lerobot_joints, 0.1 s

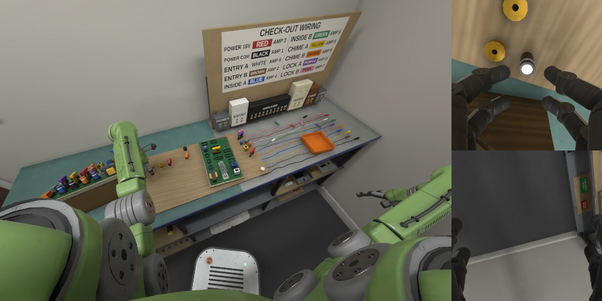R joints 56 -16 90 40 64 -153 -3, 319 -542 126, 0 0 -100, 98 20 0, 126, tips 18 -74 147, 18 74 147, -18 74 147, -18 -74 147. L joints 30 -10 86 25 42 -129 61, 454 437 61, -6 6 -100, -70 -71 0, 34, tips 18 25 147, 18 -25 146, -18 -26 147, -18 25 147. Torso joints 731. Base. Camera 108 6 711, 62 5 -79, 9 -100 0
{"right_j1.pos": 55.6, "right_j2.pos": -15.9, "right_j3.pos": 90.1, "right_j4.pos": 40.5, "right_j5.pos": 64.3, "right_j6.pos": -152.8, "right_j7.pos": -3.1, "right_grip.pos": 100, "right_thumb_x.pos": 18.4, "right_thumb_y.pos": -73.8, "right_thumb_z.pos": 146.7, "right_index_x.pos": 18.4, "right_index_y.pos": 73.7, "right_index_z.pos": 146.7, "right_middle_x.pos": -18.4, "right_middle_y.pos": 73.7, "right_middle_z.pos": 146.7, "right_ring_x.pos": -18.4, "right_ring_y.pos": -73.7, "right_ring_z.pos": 146.7, "left_j1.pos": 30.2, "left_j2.pos": -10.0, "left_j3.pos": 86.2, "left_j4.pos": 25.4, "left_j5.pos": 41.8, "left_j6.pos": -129.3, "left_j7.pos": 60.9, "left_grip.pos": 27, "left_thumb_x.pos": 18.5, "left_thumb_y.pos": 25.0, "left_thumb_z.pos": 146.8, "left_index_x.pos": 18.4, "left_index_y.pos": -25.1, "left_index_z.pos": 146.5, "left_middle_x.pos": -18.4, "left_middle_y.pos": -25.5, "left_middle_z.pos": 146.5, "left_ring_x.pos": -18.4, "left_ring_y.pos": 25.5, "left_ring_z.pos": 146.6, "t1.pos": 730.7, "forward.pos": 0.0, "left.pos": 0.0, "turn_left.pos": 0.0}

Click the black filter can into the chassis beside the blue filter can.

{"right_j1.pos": 55.5, "right_j2.pos": -15.9, "right_j3.pos": 90.1, "right_j4.pos": 40.5, "right_j5.pos": 64.3, "right_j6.pos": -152.8, "right_j7.pos": -3.1, "right_grip.pos": 100, "right_thumb_x.pos": 18.4, "right_thumb_y.pos": -73.8, "right_thumb_z.pos": 146.7, "right_index_x.pos": 18.4, "right_index_y.pos": 73.6, "right_index_z.pos": 146.7, "right_middle_x.pos": -18.4, "right_middle_y.pos": 73.6, "right_middle_z.pos": 146.7, "right_ring_x.pos": -18.4, "right_ring_y.pos": -73.6, "right_ring_z.pos": 146.7, "left_j1.pos": 30.0, "left_j2.pos": -9.8, "left_j3.pos": 85.9, "left_j4.pos": 25.5, "left_j5.pos": 41.6, "left_j6.pos": -129.0, "left_j7.pos": 60.7, "left_grip.pos": 27, "left_thumb_x.pos": 18.5, "left_thumb_y.pos": 25.0, "left_thumb_z.pos": 146.8, "left_index_x.pos": 18.4, "left_index_y.pos": -24.7, "left_index_z.pos": 146.5, "left_middle_x.pos": -18.4, "left_middle_y.pos": -24.8, "left_middle_z.pos": 146.8, "left_ring_x.pos": -18.4, "left_ring_y.pos": 25.3, "left_ring_z.pos": 146.9, "t1.pos": 730.7, "forward.pos": 0.0, "left.pos": 0.0, "turn_left.pos": 0.0}
